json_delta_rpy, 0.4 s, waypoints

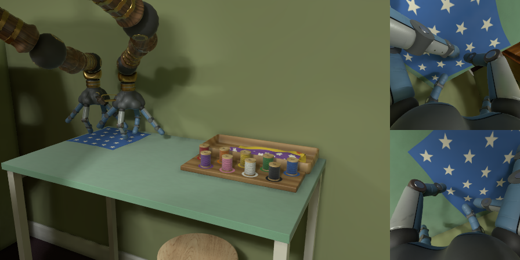R 785 49 812, 0 0 -100, 99 15 0, 64, tips 0 -42 179, 146 0 157, 0 42 179, -144 0 160. L 793 239 811, 0 0 -100, -99 -14 0, 64, tips 0 42 179, 146 0 157, 0 -41 179, -146 0 157. Base. Camera -409 -848 1232, 86 43 -27, 45 -89 0

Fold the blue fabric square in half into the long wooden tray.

{"right": {"position": {"x": -0.9, "y": 0.7, "z": -12.4}, "rotation": {"roll": 0.4, "pitch": 0.1, "yaw": -0.1}, "thumb": {"thumb_x": 0.0, "thumb_y": 0.8, "thumb_z": 0.0}, "index": {"index_x": -0.5, "index_y": 0.0, "index_z": 0.4}, "middle": {"middle_x": 0.0, "middle_y": 0.1, "middle_z": -0.1}, "ring": {"ring_x": -4.0, "ring_y": 0.0, "ring_z": -3.8}}, "left": {"position": {"x": 0.6, "y": 0.2, "z": -10.8}, "rotation": {"roll": 0.1, "pitch": -0.1, "yaw": -0.1}, "thumb": {"thumb_x": 0.0, "thumb_y": 0.1, "thumb_z": 0.0}, "index": {"index_x": -0.7, "index_y": 0.0, "index_z": 0.8}, "middle": {"middle_x": 0.0, "middle_y": -0.1, "middle_z": 0.0}, "ring": {"ring_x": 0.4, "ring_y": 0.0, "ring_z": -0.1}}}
